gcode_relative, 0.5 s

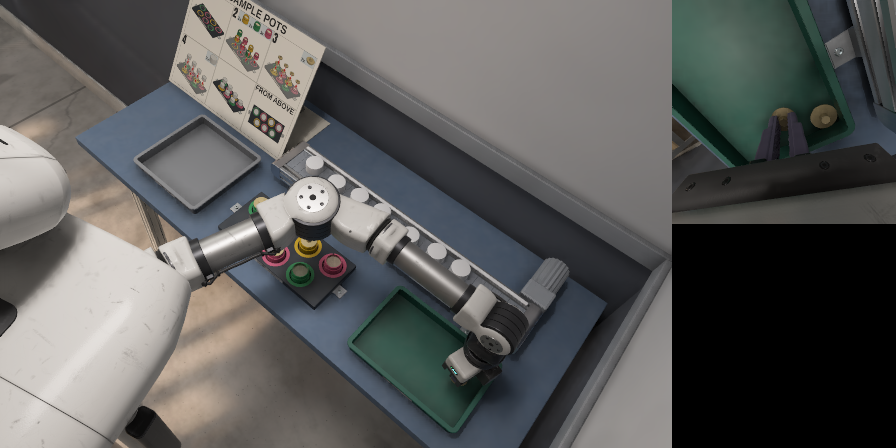R 478 -565 24, 0 1 -100, 83 -56 -1, 12. Base. Camera 39 -418 1004, 54 18 -82, 42 -91 8

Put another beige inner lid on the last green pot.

G91 G1 X0.4 Y2.5 Z21.4 A0.0 B0.0 C0.0 S0.5
